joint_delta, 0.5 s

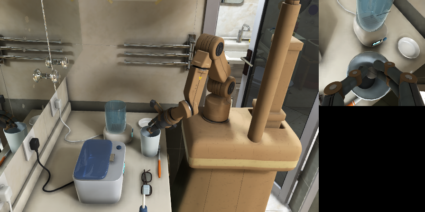R joints -49 30 134 121 -56 66, 329 64 984, 53 -48 -69, -49 -85 21, 10, tips 0 -13 122, 10 9 122, -10 13 124. Torso joints 512. Camera 352 974 1608, -5 -86 -50, -100 3 5

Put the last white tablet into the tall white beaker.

R509540500453515547505t500497500i500503500m500504500
